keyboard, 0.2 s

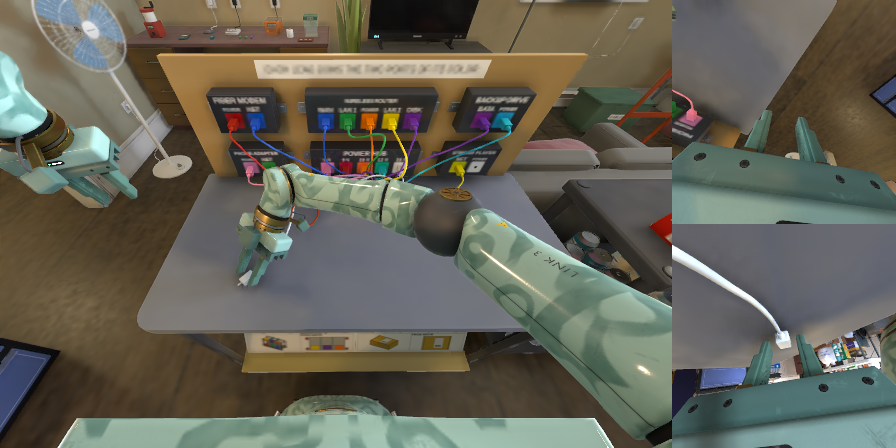R -190 458 231, -44 75 -50, 75 0 -66, 34. L -399 295 307, -7 98 20, -94 0 -35, 34. Base. Head 0 51. Camera 478, 0 78 63, 100 0 0

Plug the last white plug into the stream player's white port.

R> f3
